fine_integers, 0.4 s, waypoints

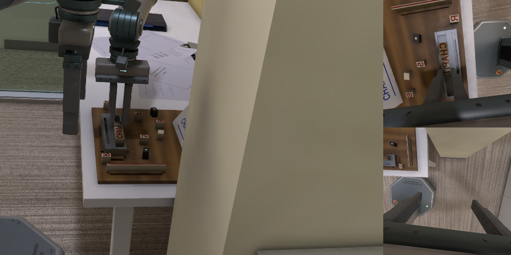R 334 -403 273, 0 0 -100, 0 -100 0, 128. L 413 -31 62, 0 0 -100, -99 -11 0, 20. Camera 404 -1240 686, 15 88 -45, 99 -10 13
33352,-40285,27257,-31394,-6,56,12800,41316,-3074,6193,23347,-21009,-41,1979

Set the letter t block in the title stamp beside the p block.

33360,-40290,27254,-31391,-16,50,12800,41322,-3226,5559,23347,-21010,-29,1479
